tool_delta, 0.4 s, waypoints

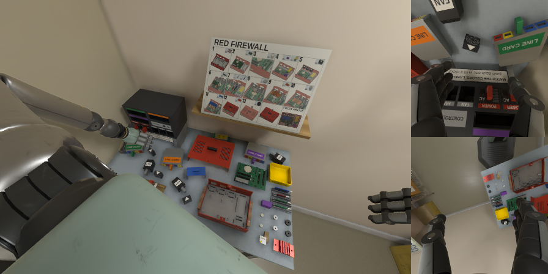R 410 323 44, 0 100 0, -83 0 56, 126, tips 0 -75 145, 23 74 147, 0 74 147, -23 74 147. L -360 658 537, 19 87 45, -93 1 36, 105, tips 0 64 145, 23 -59 147, 0 -59 147, -23 -59 147. Base. Camera 1652, 0 76 64, 100 0 0

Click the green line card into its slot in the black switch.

R500500500500500500500 L527549512489516476521t500510500i500486500m500486500r500486500 B499500501
